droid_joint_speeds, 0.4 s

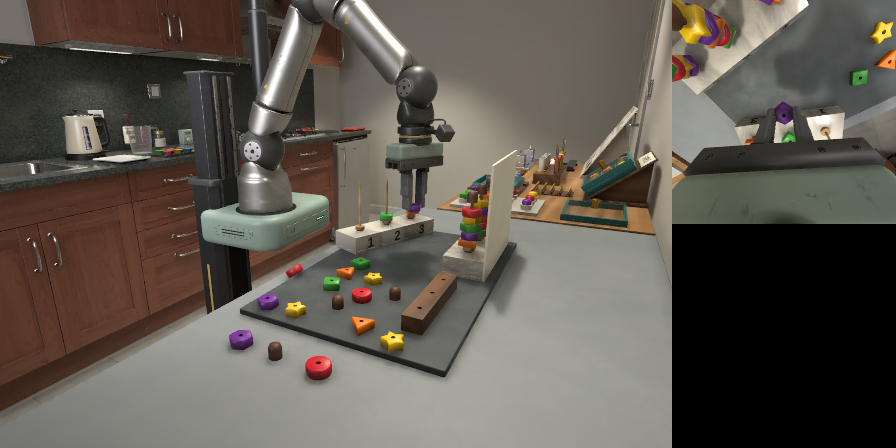R joints -10 20 -25 112 11 50 9, 487 -84 110, 1 0 -100, -49 -87 -1, 24. Torso joints 502. Base. Camera 761 -892 314, -47 84 -28, 87 49 -2

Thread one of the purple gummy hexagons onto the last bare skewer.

[-0.03, -0.61, -0.12, 0.20, -0.35, 0.33, 0.00, 0.81, 0.000, 0.000, 0.000, 0.000]
